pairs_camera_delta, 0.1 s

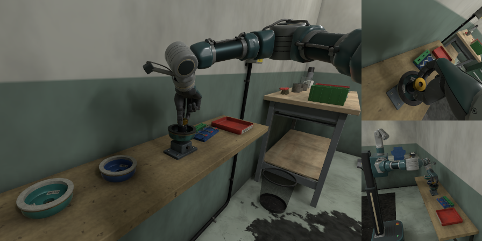R 7 -4 642, -5 95 32, 29 -29 91, 37, tips 14 20 124, 24 73 125, 6 72 125, -10 40 66, -22 39 59. Base. Camera 1165, 5 -95 -31

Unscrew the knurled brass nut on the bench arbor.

position x=-1 y=+0 z=-1 rotation rx=-1.4 ry=+24.2 rz=+7.8 grip=-1 thumb thumb_x=-1 thumb_y=+1 thumb_z=+0 index index_x=+0 index_y=+0 index_z=+0 ring ring_x=+0 ring_y=+0 ring_z=+0 little little_x=+0 little_y=+0 little_z=-1 | base forward=+0 left=+0 turn_left=+0.0
